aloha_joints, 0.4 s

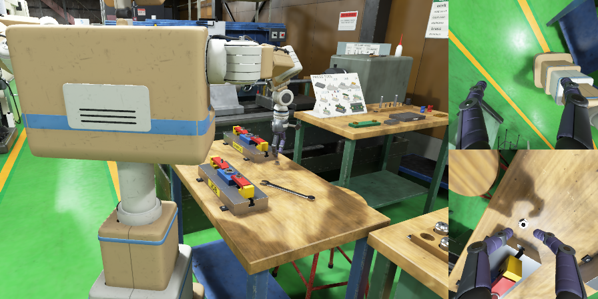R joints 89 30 -125 45 -62 23 -43, 486 -424 55, 0 0 -100, -90 43 0, 35, tips 0 -26 146, 0 25 147. L joints 128 61 -122 118 -83 16 -127, 325 399 221, 0 0 -100, 0 -100 0, 126, tips 0 75 146, 0 -74 147. Torso joints 591. Base. Camera -751 -318 520, 93 9 -35, 10 -99 1
[2.228, 1.066, -2.132, 2.059, -1.450, 0.272, -2.218, 1.00, 0.000, 0.075, 0.146, 0.000, -0.074, 0.147, 1.548, 0.520, -2.174, 0.784, -1.085, 0.402, -0.752, 0.27, 0.000, -0.026, 0.146, 0.000, 0.025, 0.147, 0.591, 0.000, 0.000, 0.000]

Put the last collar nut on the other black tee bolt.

[2.228, 1.066, -2.132, 2.058, -1.450, 0.272, -2.219, 1.00, 0.000, 0.075, 0.146, 0.000, -0.074, 0.147, 1.468, 0.476, -2.192, 0.693, -1.025, 0.426, -0.755, 0.27, 0.000, -0.026, 0.146, 0.000, 0.026, 0.147, 0.591, 0.000, 0.000, 0.000]
